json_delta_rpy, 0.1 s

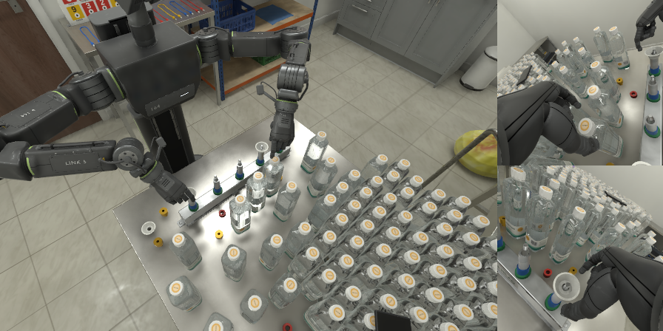R 449 -153 165, -5 22 -97, 98 21 0, 37, tips 12 6 104, 13 73 105, 6 37 60, -9 34 53, -19 33 47. L 524 122 249, -9 -11 -99, -75 66 0, 36, tips 13 -6 104, 12 -73 105, 5 -37 63, -8 -34 55, -18 -32 50. Base. Camera 831 -242 823, -43 38 -82, 64 77 3

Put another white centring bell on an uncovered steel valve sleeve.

{"right": {"position": {"x": -4.4, "y": -18.7, "z": -10.1}, "rotation": {"roll": 1.6, "pitch": 0.4, "yaw": 3.4}, "grip": 0.47, "little": {"little_x": 1.0, "little_y": -0.2, "little_z": 1.1}}}
